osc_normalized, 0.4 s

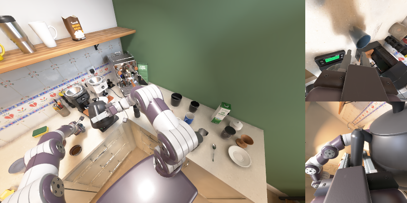R 454 -17 375, 15 97 -17, 70 -22 -68, 41. L 710 119 108, 61 -19 -77, 79 24 57, 30. Base. Head -40 46. Camera 8 -52 852, 53 -45 -72, -64 -77 0

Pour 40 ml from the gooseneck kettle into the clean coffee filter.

[0.013, 0.003, 0.030, 0.010, 0.038, -0.001, 0.33, 0.000, 0.000, 0.000, 0.000, 0.000, 0.000, 0.35, 0.000, 0.000, 0.000, 0.000, 0.000]
